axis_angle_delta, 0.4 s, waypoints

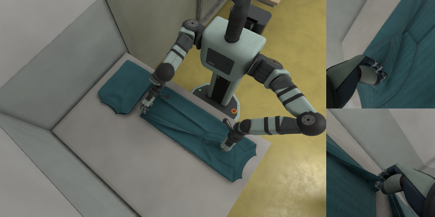R 508 -242 32, 56 2 -83, 83 -1 56, 1, tips 14 37 102, 17 51 105, 3 50 105, -11 47 102. L 386 255 31, -24 0 -97, -97 1 24, 0, tips 14 -38 102, 18 -50 105, 4 -49 104, -10 -48 102. Base. Camera 691 206 1154, -22 -31 -93, -62 78 -11

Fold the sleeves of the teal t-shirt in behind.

right position: -0.1 0.0 0.1; gripper: 2.5; thumb: -0.1 -1.7 0.2; index: 0.0 0.8 0.0; middle: 0.0 0.9 0.0; ring: 0.0 1.2 0.0
left position: -0.2 0.0 0.2; rotation: 0.09 0.99 0.05 1.7; gripper: 2.5; thumb: -0.2 1.8 0.2; index: 0.0 -0.9 0.0; middle: 0.0 -1.0 0.1; ring: 0.0 -1.2 0.0
base: 0.0 0.0 0.0
